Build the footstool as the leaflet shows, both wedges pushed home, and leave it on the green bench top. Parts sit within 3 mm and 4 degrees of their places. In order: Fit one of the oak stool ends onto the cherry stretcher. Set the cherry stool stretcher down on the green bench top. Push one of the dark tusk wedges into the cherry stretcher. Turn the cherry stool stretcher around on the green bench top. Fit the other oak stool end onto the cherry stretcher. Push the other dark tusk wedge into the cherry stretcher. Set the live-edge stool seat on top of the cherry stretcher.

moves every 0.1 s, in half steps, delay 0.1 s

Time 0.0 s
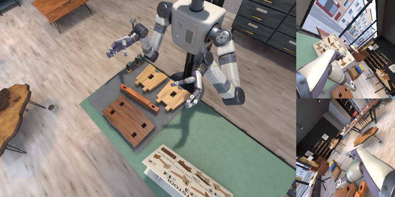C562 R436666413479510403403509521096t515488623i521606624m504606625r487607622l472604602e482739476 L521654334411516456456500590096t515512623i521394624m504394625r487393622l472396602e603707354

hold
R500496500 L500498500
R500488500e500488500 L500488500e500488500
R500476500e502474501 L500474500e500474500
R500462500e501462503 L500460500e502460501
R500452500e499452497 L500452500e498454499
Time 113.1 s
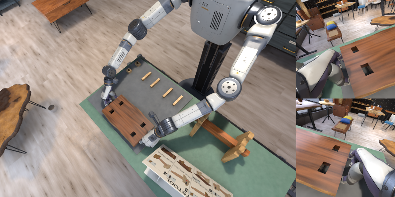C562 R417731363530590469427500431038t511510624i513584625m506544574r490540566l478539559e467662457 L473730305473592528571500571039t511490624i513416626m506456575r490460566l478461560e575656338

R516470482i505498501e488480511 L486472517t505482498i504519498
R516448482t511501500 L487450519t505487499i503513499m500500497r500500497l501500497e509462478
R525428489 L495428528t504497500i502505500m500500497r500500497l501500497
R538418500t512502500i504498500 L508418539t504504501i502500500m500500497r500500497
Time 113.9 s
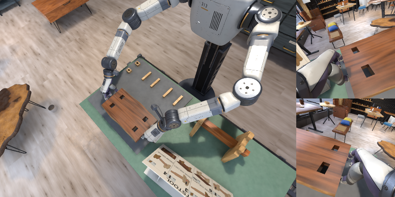C562 R423714367529590469427500431038t513510624i515583625m506544574r490540566l478539559e458652474 L479714309472592527570500571026t511480623i513422625m506456567r490460560l479460554e588642326

R600418543 L574418583t505506501m500500502l500500502e587454472
R603420540 L575420579m500500503r500500502e585460479
R609424533497494497500t513503500 L581424573i502500500m500500503r500500502l500501502e589464485
R613426526 L586428564501504503500t505505500i502500500r500500502e594466490
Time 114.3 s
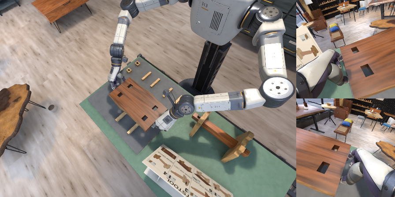C562 R439700378529591469428500431038t514510624i515582625m506544574r490540566l478539559e456645491 L495700320472592527569500572031t510483624i513419625m506456569r490459561l479460555e606634320

R621432516 L595434556i502500500m500500502r500500502l500500502e600470497
R627440510498496499500t513503500 L600440547e602472504
R632448501i503500501 L606448537t506504501e608472512
R637452494t514503500 L608454529502506501500r500500501
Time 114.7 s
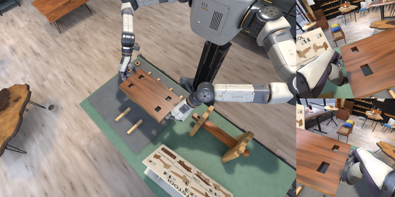C562 R458689384530590469428500430038t514510624i515583625m506544574r490540566l478539559e456641500 L514689328471592526568500573033t509485623i513417625m506457572r490459564l478460558e627629320

R638458484499494497500e493500458 L611460521m500500501
R638462478e493506439 L611464513
R637468467t515503500e491508417 L611468502501506503500
R634470455498496499500e497518394 L607472489
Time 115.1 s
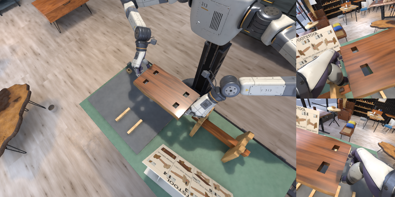C562 R480682384531590470429500429038t514510624i515583626m506544574r490540566l478539559e455641496 L537682328471592527568500574034t509485624i513417625m506457573r490459565l478460558e651625326

R631476442i504499500e504522371 L603478475
R624480429498496499500t515504500e512522359 L597482462500506500500
R619486419t516504500e524518350 L589490451
R611490410e534514351 L582492443499506502500
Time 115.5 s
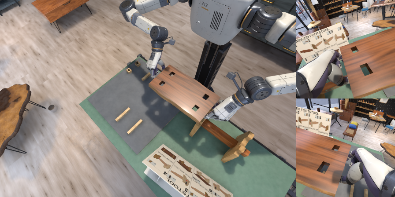C562 R502678376531590470430500429038t514510624i515583625m506544574r490540566l478539559e456645476 L560678320471592527567500574034t509485624i513416625m506457573r490459565l478460558e672624339

R607492404e546512353 L578494435
R606494402e554508360 L575496432499506502500
R604494401498496499500e564508367 L575498432
R604494401e572502374 L575498432
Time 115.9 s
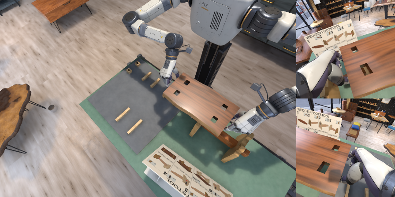C562 R517678362531590470430500428038t514510624i515583625m506544574r490540566l478539559e463647451 L575678307470592526567500574034t509485624i512416625m506457573r490459565l478460558e682625348

R601494404e575500386 L570498434500506500500
R596494411496498499500e578496397 L564498439
R587492421e572494414 L555498448
R578492429t517504500e568488426 L545498458499506502500
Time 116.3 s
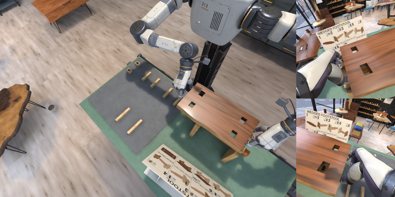C562 R535679344531590471431501427038t514510624i515583625m506544574r490540566l478539559e475648431 L594678289470592526566500575034t509485624i512415625m506457573r490459565l478460558e684626351

R565498441e556472436 L533504469
R555508453e545474452 L521514480
R542518467e534488467 L508526494
R530528480t517505499 L496532507
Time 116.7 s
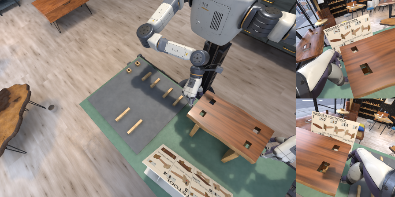C562 R545680333531590471431500427038t514510625i515583625m506544574r490540566l478539559e485644421 L604679279470592526566500575034t509485624i512415625m506457573r490459565l478460558e683626350

R520526490 L485532514
R517518493 L482522517
R515506492 L481512519
R517498493 L483504520
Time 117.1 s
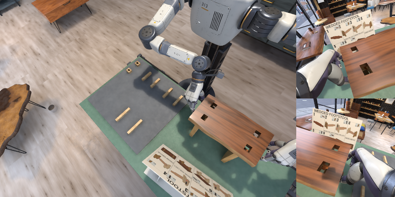C562 R547686331531590471431500427037t514511624i515583625m506544574r490540566l478539559e487647420 L606685277470592526566500575035t509485624i512415625m506457573r490459565l478460558e682626349

hold
hold
Rt517504500
R516492495i504498501 L481498519
R515492499 L478500522
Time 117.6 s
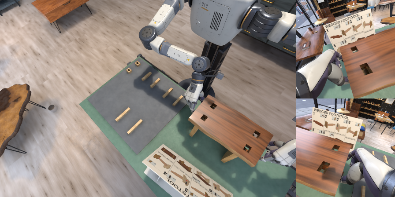C562 R547687331531590471431500427038t514511624i515583625m506544574r490540566l478539559e487647420 L606686277470592526566500575035t509485624i512415625m506457573r490459565l478460558e682626349

R516494503500500500500 L477504524502510501500
R516498501 L477508524
R516504497 L481512521
R517508493 L481514519
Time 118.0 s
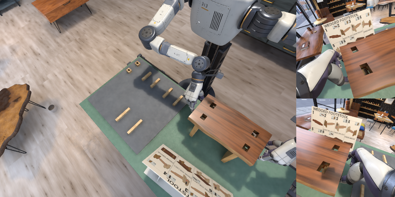C562 R547687333531591471431500428038t514510624i515583626m506544574r490540566l478539559e486647420 L606687278470592526566500575035t509485624i512415625m506457573r490459565l478460558e682626349

R515510492 L481516519
R517510493 L481516519
R516510495 L481516519
R517514493i504499500 L481520519
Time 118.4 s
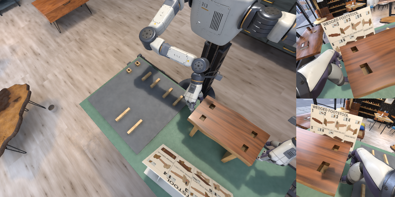C562 R547691333531591471431500428038t514510624i515583626m506544574r490540566l478539559e487649421 L606691278470592527566500575035t509485624i512415625m506457573r490459565l478460558e681626348

R517518493e513506494 L482524517
R517520493t516505500e513506494 L483526520
R517520493e513508494 L483526520
R515516492 L483522520
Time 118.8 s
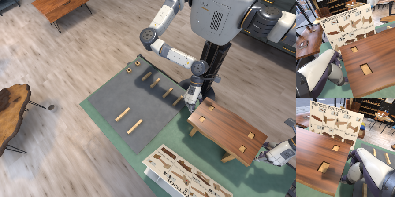C562 R547696333531591471431500428038t514511624i515583625m506544574r490540566l478539559e487651421 L606696278470592526566500575035t509485624i512415625m506457573r490459565l478460558e680626347

R515510492i503498500 L481518519
R515508492
L482514517
hold
